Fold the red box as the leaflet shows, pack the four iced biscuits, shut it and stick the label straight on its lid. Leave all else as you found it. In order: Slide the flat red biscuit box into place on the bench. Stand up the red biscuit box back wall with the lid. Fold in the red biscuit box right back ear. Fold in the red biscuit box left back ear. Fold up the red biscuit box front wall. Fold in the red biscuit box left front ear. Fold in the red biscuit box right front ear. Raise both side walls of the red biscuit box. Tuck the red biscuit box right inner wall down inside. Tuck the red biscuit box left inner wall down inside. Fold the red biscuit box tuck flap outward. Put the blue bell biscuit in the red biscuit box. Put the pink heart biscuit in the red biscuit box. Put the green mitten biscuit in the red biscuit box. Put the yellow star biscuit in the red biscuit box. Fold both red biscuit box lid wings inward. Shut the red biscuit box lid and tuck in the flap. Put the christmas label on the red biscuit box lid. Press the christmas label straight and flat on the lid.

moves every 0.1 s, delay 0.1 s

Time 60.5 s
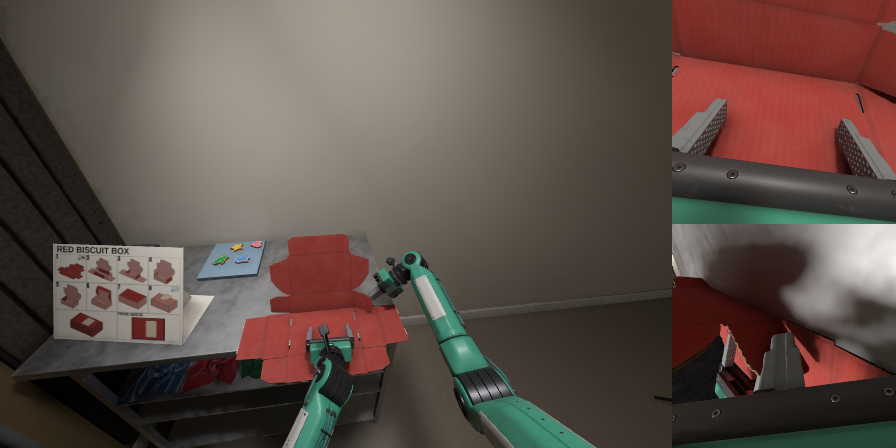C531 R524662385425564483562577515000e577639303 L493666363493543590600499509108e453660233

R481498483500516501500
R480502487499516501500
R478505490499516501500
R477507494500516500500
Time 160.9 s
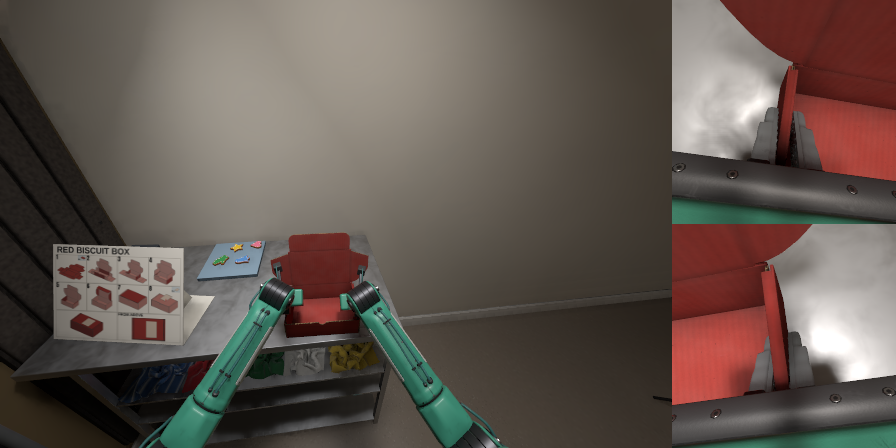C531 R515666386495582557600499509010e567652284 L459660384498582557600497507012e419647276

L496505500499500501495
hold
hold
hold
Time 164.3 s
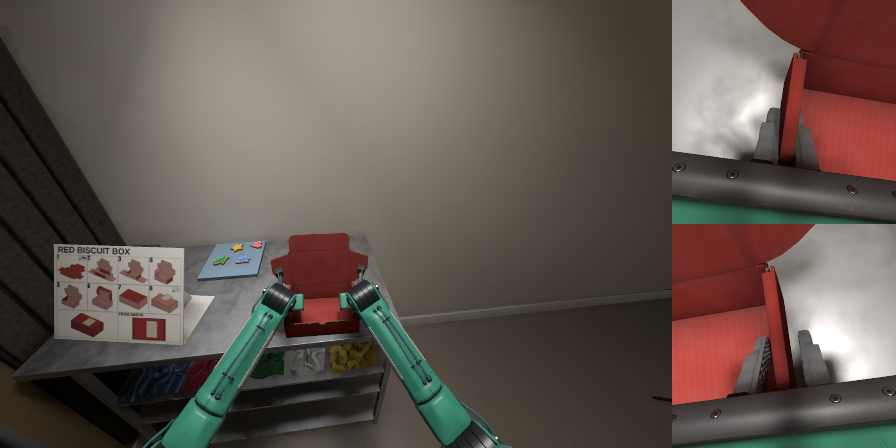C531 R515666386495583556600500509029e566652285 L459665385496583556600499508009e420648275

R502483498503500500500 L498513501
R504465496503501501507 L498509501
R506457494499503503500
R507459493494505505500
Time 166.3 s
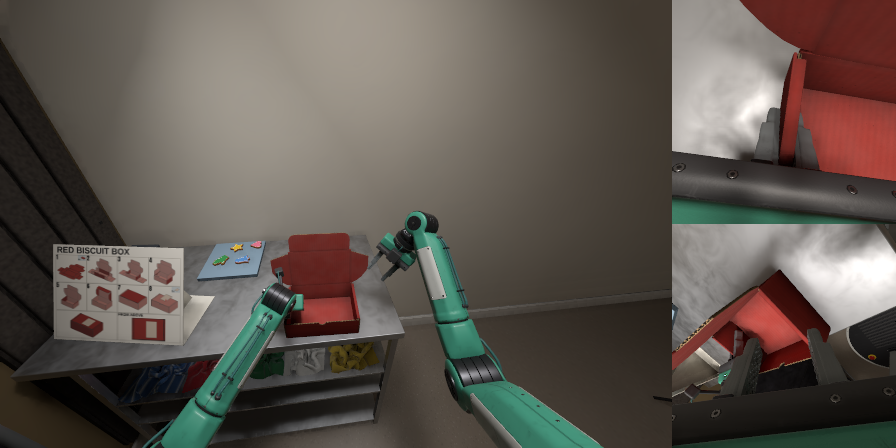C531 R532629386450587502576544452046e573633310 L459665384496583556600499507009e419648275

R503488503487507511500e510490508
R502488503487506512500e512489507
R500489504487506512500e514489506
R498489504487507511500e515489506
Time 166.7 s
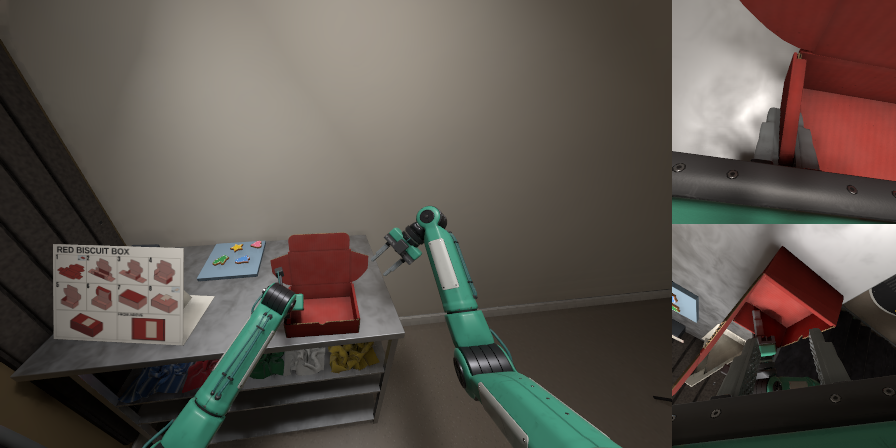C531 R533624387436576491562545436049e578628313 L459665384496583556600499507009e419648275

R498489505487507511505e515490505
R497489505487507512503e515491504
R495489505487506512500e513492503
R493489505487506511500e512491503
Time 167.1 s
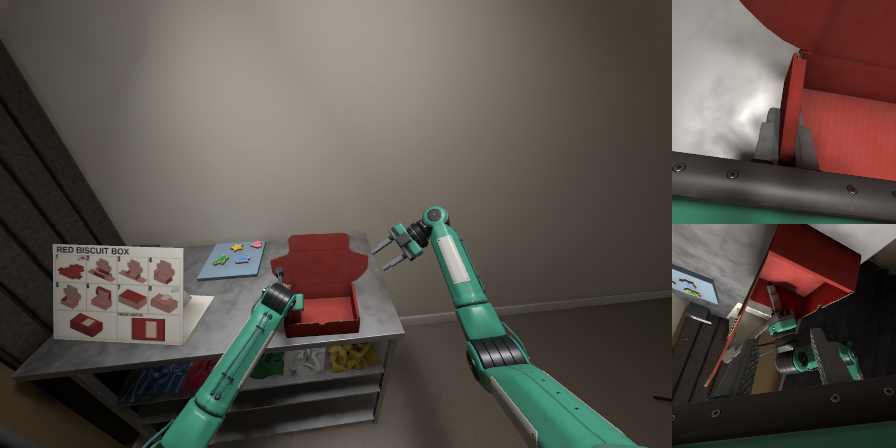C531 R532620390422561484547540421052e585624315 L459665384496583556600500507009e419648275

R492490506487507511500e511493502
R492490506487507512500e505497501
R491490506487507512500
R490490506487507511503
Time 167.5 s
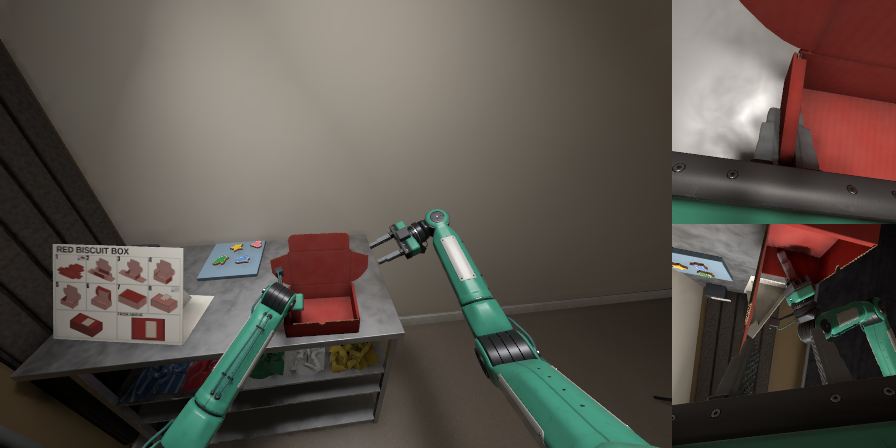C531 R529614393410540482531528409052e589621316 L459665384496583556600500507009e419648275

R489491506487506511500
R489490507487506512500
R490490507487507512500
R490490507487507511500
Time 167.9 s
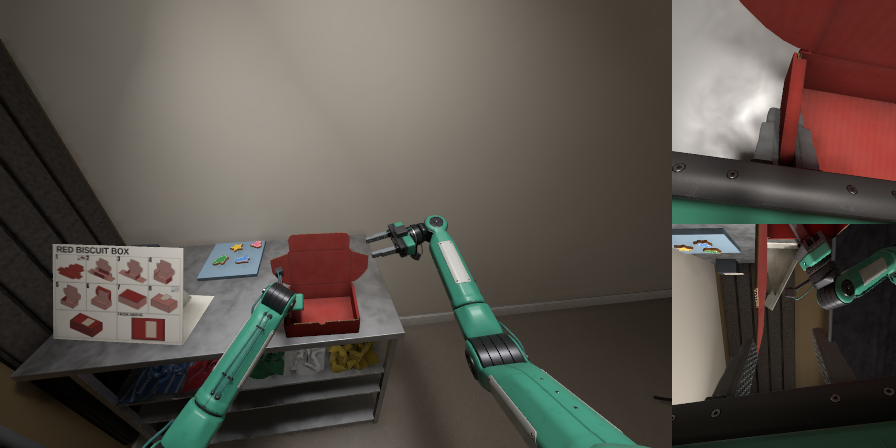C531 R525610396403521485518513402055e584624315 L459665384496583556600500507009e419648275

R491490507487506511500
R492491507488506511505
R494495505492504507500
R497498501498502502497
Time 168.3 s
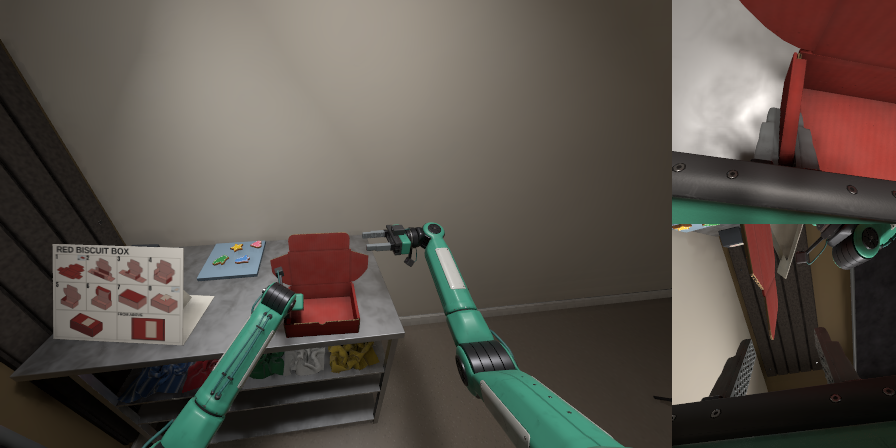C531 R521606399400503492508496400060e579627314 L459665384496583556600500507009e419648275

R499499500
R500500500500500500500
R499500500500500500507
R499500500500500500500
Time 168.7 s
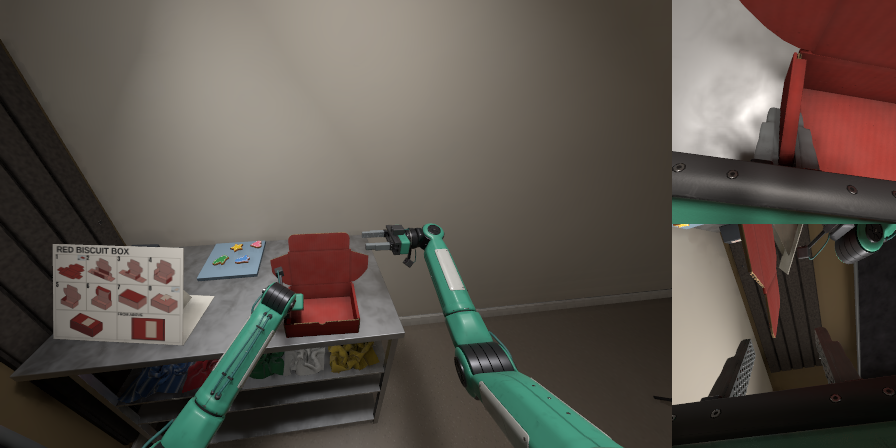C531 R521606399400502493507496400057e578628313 L459665384496583556600500507009e419648275

hold
hold
hold
R485499500497500500494
R472499501494500500488
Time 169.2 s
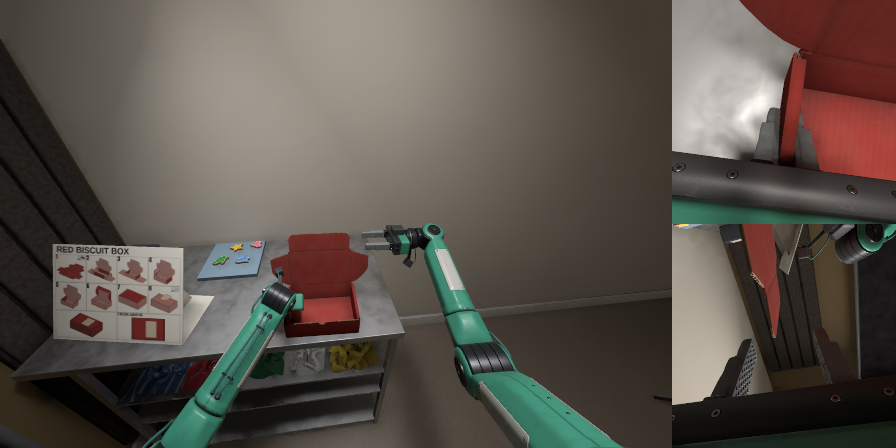C531 R521606399400502493507495400056e578628313 L459665384496583556600500507009e419648275

R466500502494500499500
R469500503494501499500
R481500501
R493500500499500500500
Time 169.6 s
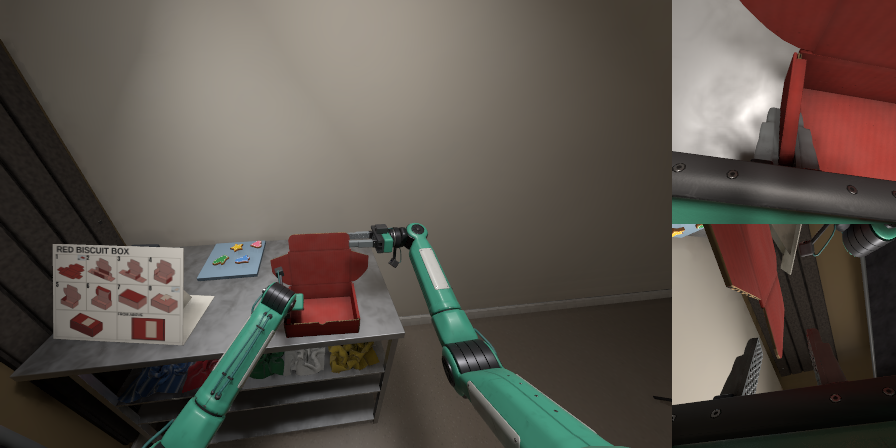C531 R509606400400502494506487401045e572628315 L459665384496583556600499507009e419648275

L498508501
R500500500500500500460
R500500500500500500460
R500500500500500500468
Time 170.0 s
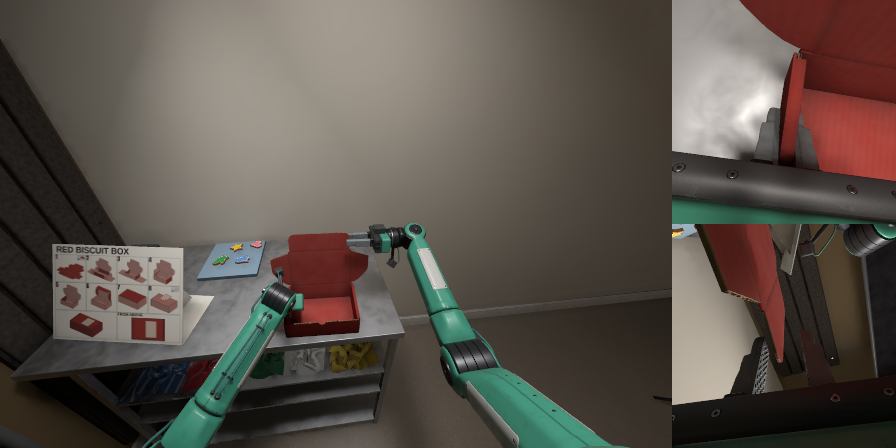C531 R507606400400502493506486401032e571628315 L459665384496583556600499507009e419648275

hold
R499500499501500500500
R499500498508500500500
R499501497515500501500
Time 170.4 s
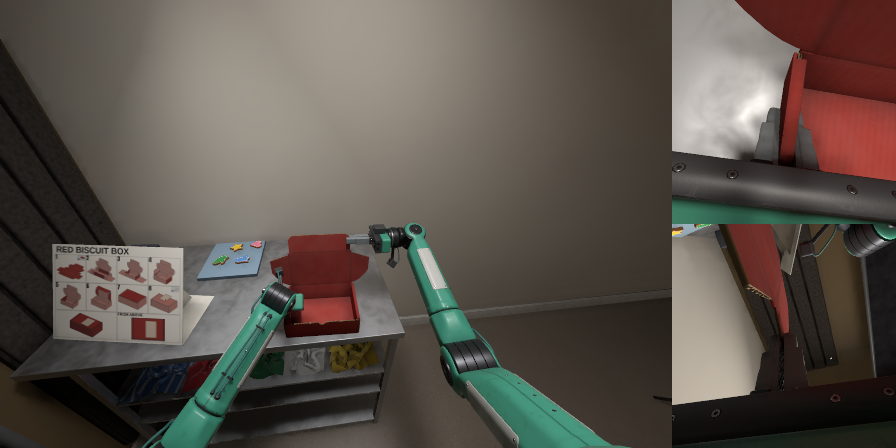C531 R507606400400502493506489401002e571628315 L459665384497583556600499507009e419648275

R499501497518501501500
R499502497519501501500
R499502497519500500500
R499502497519500500500
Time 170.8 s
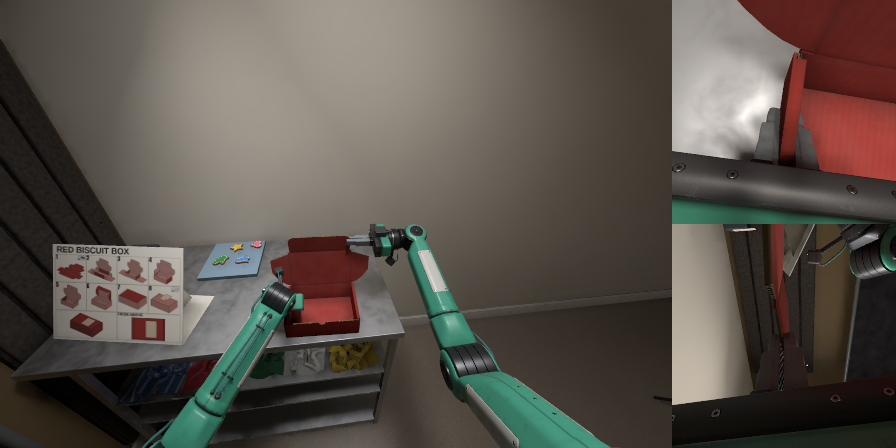C531 R507606399400501494506512401002e571629314 L459665384497583556600499507009e419648275

R499503497520501500500
R499503497520501500500
R499504497520501500500
R499505496520501500500
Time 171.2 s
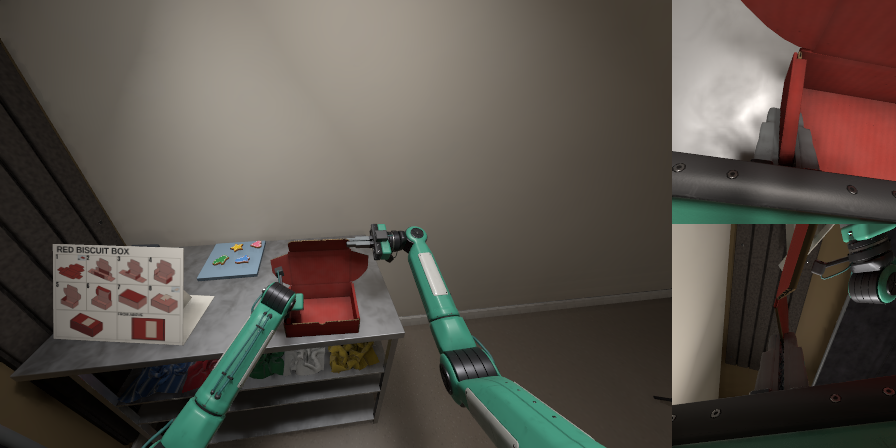C531 R507607397400501494506542410002e570631312 L459665384497583556600499507009e419648275

R499505495521501500500
R499505495520500500500
R499505496520500500500
R499505496520501500500
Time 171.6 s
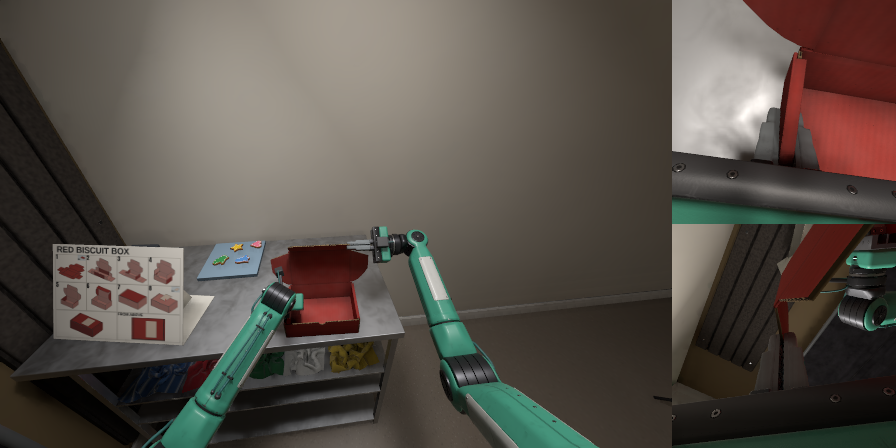C531 R507609395400501495505567426002e570633310 L459665384497583556600499507009e419648275

R499505497520501500500
R499505497520501500500
R499505498519501500500
R499506498520501501500
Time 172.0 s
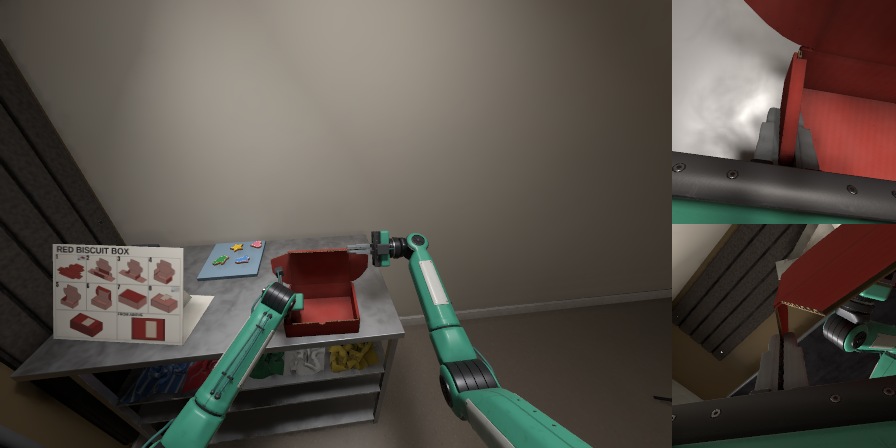C531 R508611393400501495504586449002e570635308 L459665384497583556600499507009e419648275

R499506498520501501500
R499505498520501500500
R499505498519501500500
R499505499519501501500
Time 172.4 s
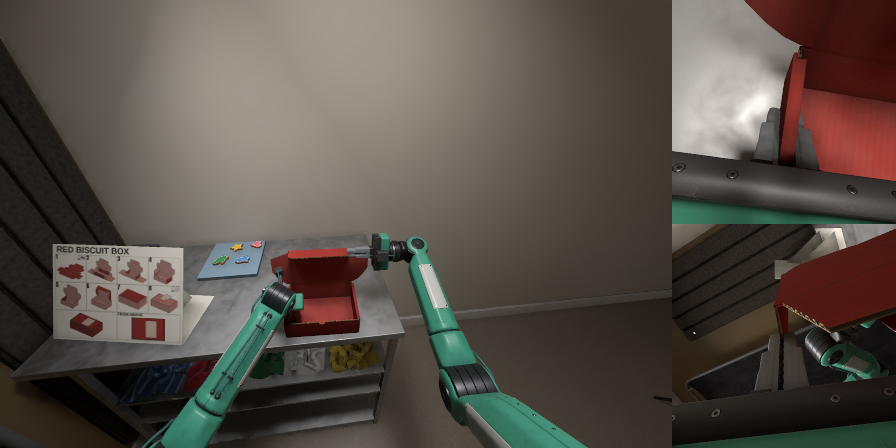C531 R507613392400501495502597476002e569637306 L459665384497583556600499507009e419648275

R500506500520501501500
R500506501520501501500
R499505501520501501500
R499504501520502501500
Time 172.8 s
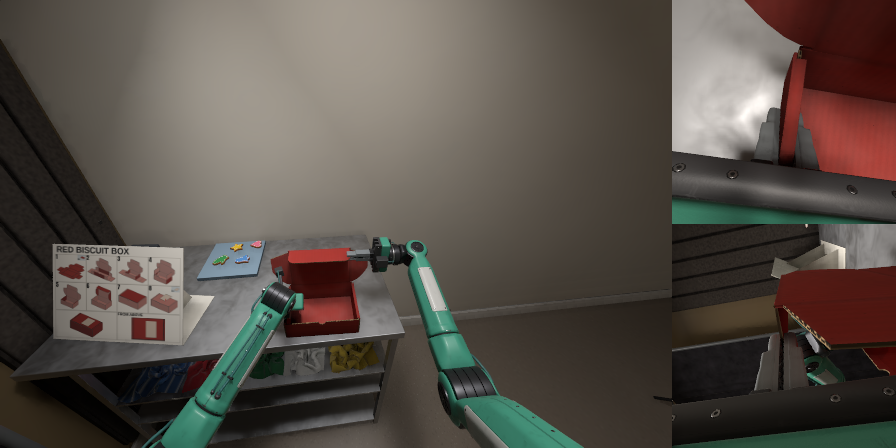C531 R508616392400500495500600504002e568638305 L459665384497583556600499507009e419648275

R500505501519502501500
R500505502519501501500
R500505503520501501500
R500504503520501501500
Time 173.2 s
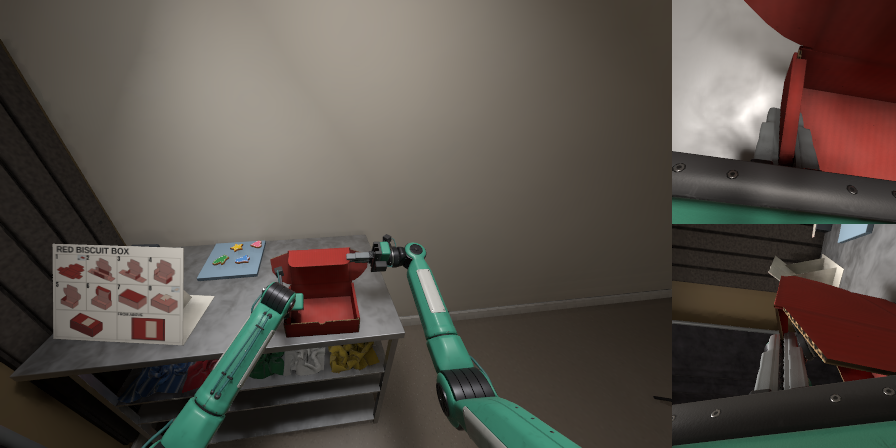C531 R507619392400500495499595532002e568638305 L459665384497583556600499507009e419648275

R500504504520501501500
R500503505520501502500
R501503505520501502500
R501503504518502501500
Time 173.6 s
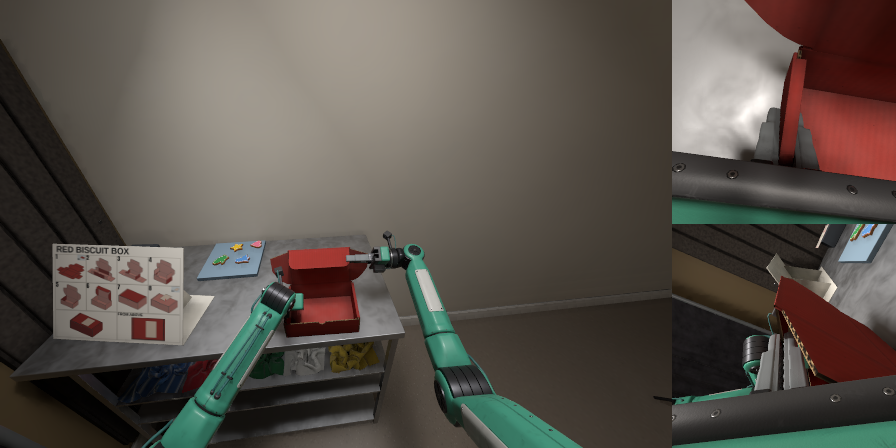C531 R507621394400500495497581558002e567637306 L459665384498583556600499507009e420648275

R501501502511501501500
R500499500503501501500
R500496499494501500500
R501494498486501500500
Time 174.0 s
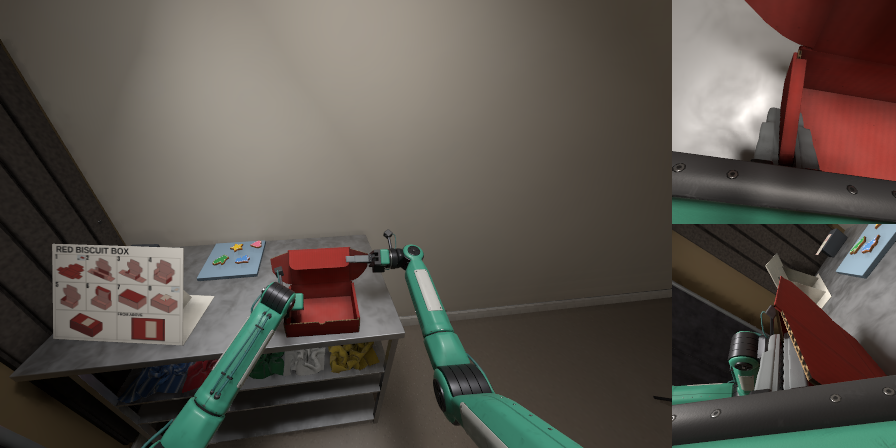C531 R507622395400500496497574567002e566637306 L459665384498583556600498506009e419648274

R501493497482501500500
R501493497482500500500
R501492497482500500500
R501492497481500500500
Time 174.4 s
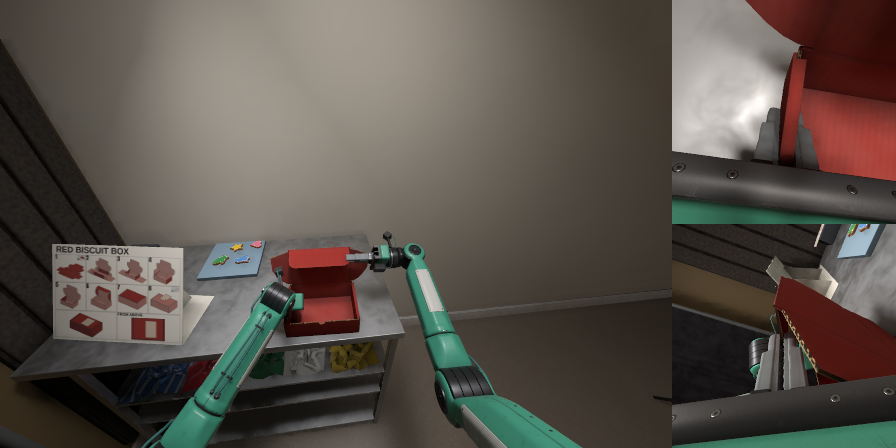C531 R507620394400500496498589545002e567638305 L459665384498583556600498506009e419648275

R501493497481500499500
R501493497481500499500
R501493498482500500500
R500493499482500500500
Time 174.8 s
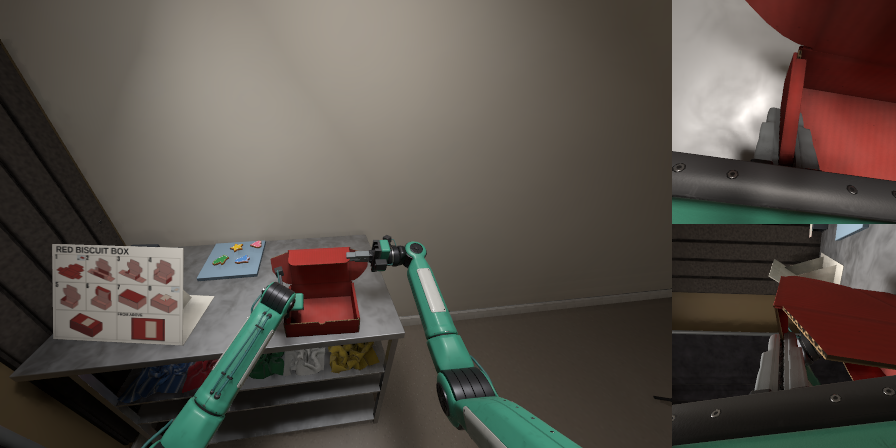C531 R507617393400501497500598518002e568638305 L459665384497583556600499506009e419648275

R500492499481500499500
R500492499481499499500
R500493499482499500500
R500493499482499500500
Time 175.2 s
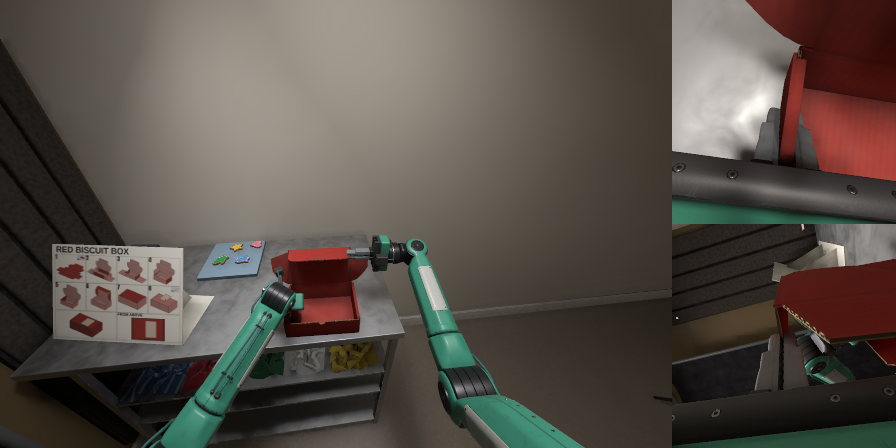C531 R507615393400501497502599489002e569637305 L459665384497583556600499507009e419648275

R500493499481499499500
R499493499483499499528 L497508500502499501521
R499496499490500500500
hold
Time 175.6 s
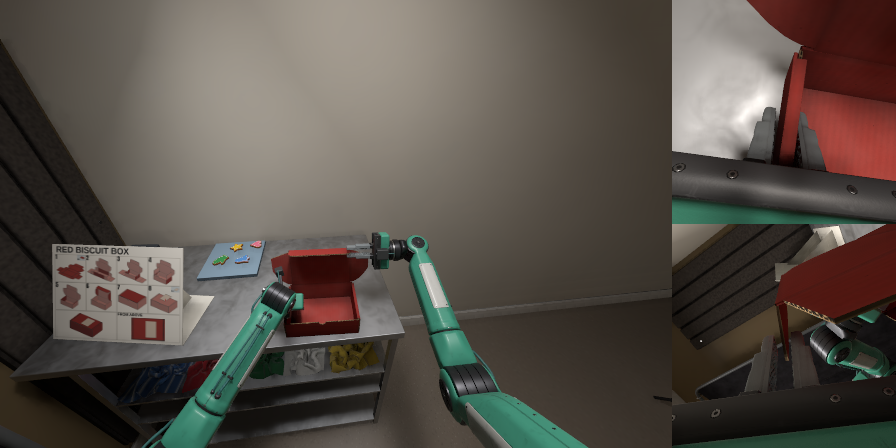C531 R507612392400502496503593464025e569637306 L459665384497583556600499507027e419648275

hold
hold
hold
hold
R503499499499499500504 L497487495502500501503
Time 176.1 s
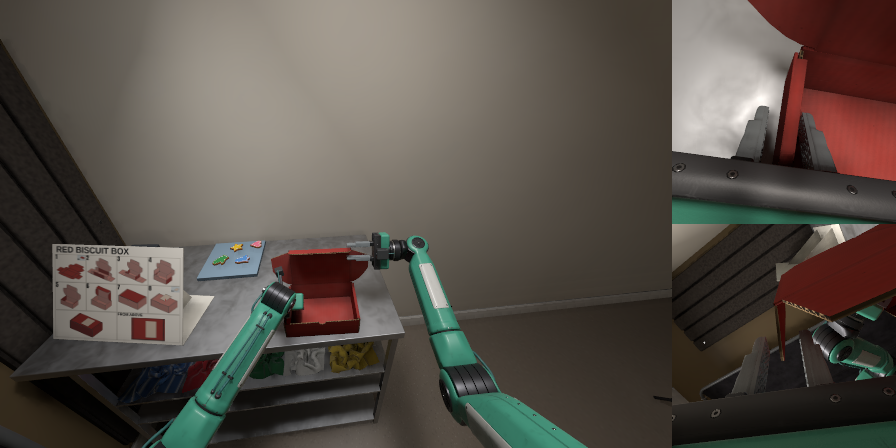C531 R507612392400501496503593463030e569637306 L459665384497583556600499507030e419648275

R507499499 L497466489502500501508
R509498499 L498452483
R509498497 L497453477
R508498498 L486465472
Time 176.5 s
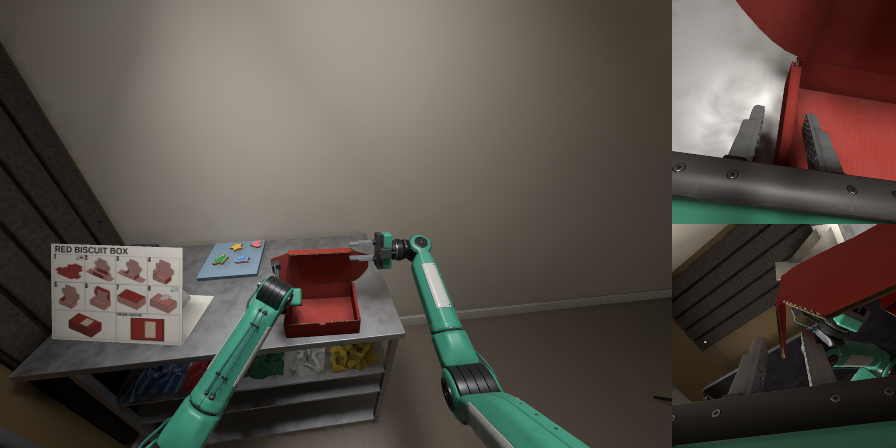C531 R510612392400501495503592462034e571636305 L459653379496583556600500507038e418647274

R508499499499501500500 L474480468
R507499500 L465493466
R507499499499500500504 L460501466500500500505
R508499499 L459504466e466503465
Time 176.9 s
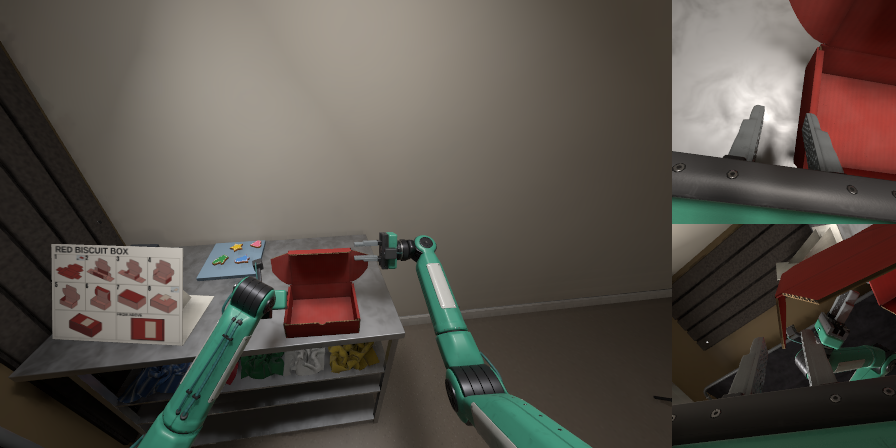C531 R514612392400501496503592461034e573636305 L449643366496582557600500507038e410649268

R509499499 L460504467e466500464
R509499499499500500500 L460504467500499501497
R509500499 L460505467
R508500499 L461505467500500500500
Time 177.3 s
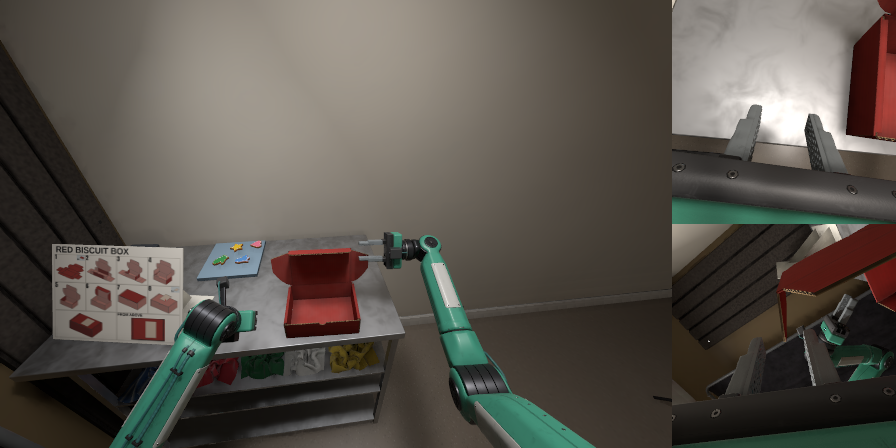C531 R518612392400501496503592460038e575636305 L431646352496582557600500507040e396650251

R508499499 L461504467
R509498499499500500500 L460504467
R509499499499500500504 L461504467
R509499499 L461504467
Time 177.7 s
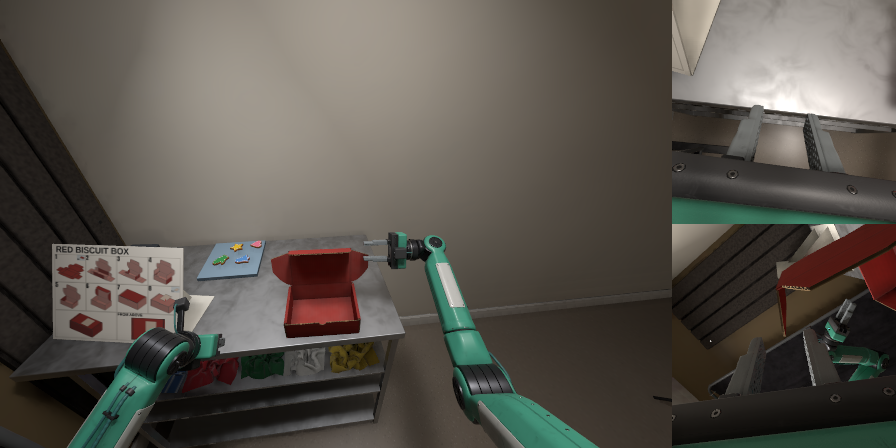C531 R521612392400501496503591459038e577636305 L416647339496582558600500507040e383646230

R509499499 L461504467
R509499500499500500500 L461504467
R508499500 L464504469e490481456
R505499499 L478502481e496489475
